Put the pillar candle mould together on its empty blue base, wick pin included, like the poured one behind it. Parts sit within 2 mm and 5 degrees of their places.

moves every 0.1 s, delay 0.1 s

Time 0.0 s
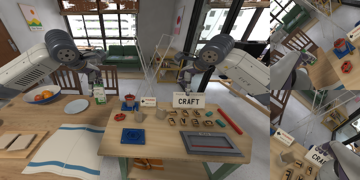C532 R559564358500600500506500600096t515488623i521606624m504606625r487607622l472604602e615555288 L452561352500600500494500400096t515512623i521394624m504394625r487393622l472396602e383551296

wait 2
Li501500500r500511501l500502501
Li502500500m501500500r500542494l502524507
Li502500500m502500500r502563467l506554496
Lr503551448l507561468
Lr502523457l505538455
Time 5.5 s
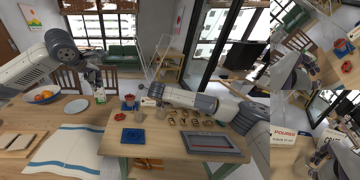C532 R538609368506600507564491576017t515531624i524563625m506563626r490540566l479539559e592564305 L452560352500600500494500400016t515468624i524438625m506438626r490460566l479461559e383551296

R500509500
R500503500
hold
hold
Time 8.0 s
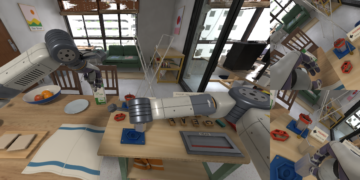C532 R500600333501600509515491599000t515539624i524554625m507553626r490541557l478541551e578552310 L452561352500600500494500400016t515468624i524438625m506438626r490460566l479461559e383551296

R486511493500493500500
R495511497500495500500
R499506499i499496499m500495498r500502499
hold
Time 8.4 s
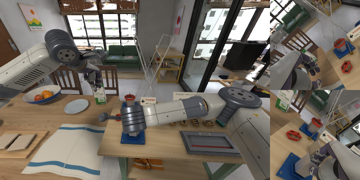C532 R495604330501600509505491599000t515539624i524554625m506553625r490542556l478542551e576554311 L452561352500600500494500400016t515468624i524438625m506438626r490460566l479461559e383550296

hold
R500500500
R501502500501499501500
R501505500503497501500
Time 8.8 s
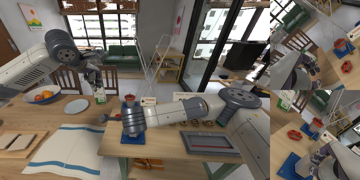C532 R495604330500600509505491599000t515539624i524554626m507553626r490543556l478542551e577554310 L452561352500600500494500400016t515468624i524438625m506438626r490460566l479461559e383550296

R501508500504496501500
R501509499
R500510499
R500510500
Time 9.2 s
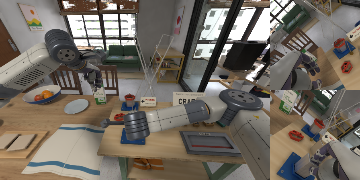C532 R495607330499599513501487599000t515539624i524554626m507553626r490543556l478542551e578556310 L452561352500600500494500400016t515468624i524438625m506438626r490460566l479461559e382550296

R500508500
hold
hold
hold
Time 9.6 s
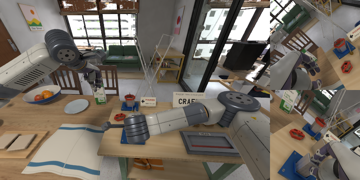C532 R495610330499599513501487599000t515539624i524554626m507553626r490543556l478542551e578557310 L452561352500600500494500400016t515468624i524438625m506438626r490460566l479461559e383551296

hold
Rt500505499i499498499m499497499 L507507502500503500500
Rt500499500i500499500m500499500 L515514504500507499500
Rt500498500i500502500m500502500 L524521505501511499500
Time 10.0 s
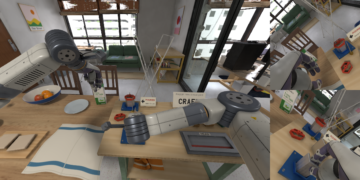C532 R495610330499599513501487599000t515538624i524554626m506553626r490543556l478542551e578557310 L453563352500600500491500400016t515468624i524438625m506438626r490460566l479461559e383552297

R500500501t500496500i500504500m500504500 L529525507501513499500
R500491501t500493500i501509500m500510500r500499502l500499501 L534530508501515499500
R500479500t500494500i500507500m500508500r500496504l501497503 L537533508502517499500
R502467499499496499500t500497500r500499505l500499504 L539534508502518498500
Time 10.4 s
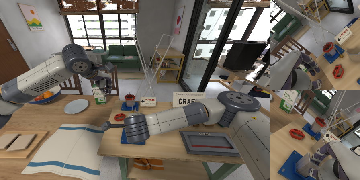C532 R495607330499599513501487599012t515533625i524560626m507560626r490543557l478541551e578555310 L466573355501600501471502404016t515468624i524438625m506438626r490460566l479461559e388558301

R507463498498491499500r500499503l500499503 L539534508502518498500
R524469495497487499500r500501504l501499506 L539535509502518499500
R542480490496485498500m500499500 L539534509502518499500
R552488488496484498500r500501503 L539533508502517499500e520517511
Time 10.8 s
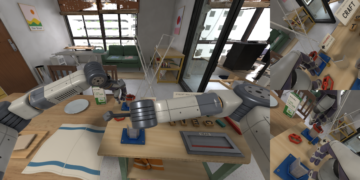C532 R502594329499600509487491599017t515531624i524563626m507563626r490541562l479539557e593548304 L482588359503600503448504415016t515468624i524438625m506438626r490460566l479461559e396567306

R554491486496484499500r500500502 L537531507503517499500e520515510
R553491487496485499500 L531528507502515499500
R551491487497486499500r500499501 L525524506502512499500
R544492489497488499500r500499501 L516519504502509499500
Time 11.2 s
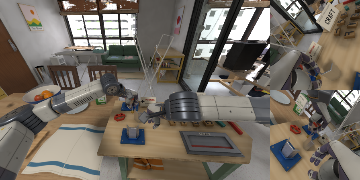C532 R523590323500600504466496594016t515531625i524563626m507562626r490541565l479539559e618549285 L497601362505600504430507429016t515468624i524438625m506438626r490460566l479461559e403573310

R537494491497489500500 L509515502501506499500
R528496493498492500500 L503508501500503499500
R520497495499494499500
R510498498499497499500
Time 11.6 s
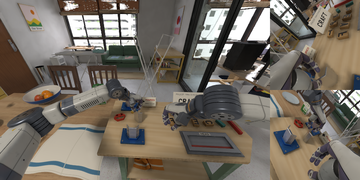C532 R538588319499600501453499588016t515531625i524563626m507562626r490540566l479539559e629552270 L500606363507600505424509435016t515468624i524438625m506438626r490460566l479461559e405576310

L499500500
hold
R500501500
L500501500
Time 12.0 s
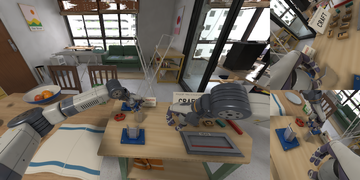C532 R539588319500600500451500587016t515531625i524563626m507562626r490540566l479539559e629552269 L500606363507600505424509435016t515468624i524438625m506438626r490460566l479461559e405576310

L500508500
L500515500501500501500
L500518501
L500515501
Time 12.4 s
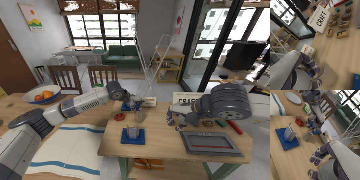C532 R540588319500600500452500587016t515531625i524563626m507562626r490540566l479539559e629552269 L500610363506600506424509435016t515468624i524438625m506438626r490460566l479461559e405578310

L500509500
hold
hold
L500500500t500495500i500504500m500505500
hold
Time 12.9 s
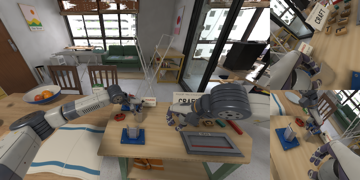C532 R540588319500600500452500587016t515531625i524563626m507562626r490540566l479539559e629552269 L500613363506600506424509435015t515468624i524438625m506438626r490460566l479461559e405579309

Lt500495500i500504500m500506499
Lt500496500i500505500m500506499
Lt500496500
Lt500498500i500505500m500504500
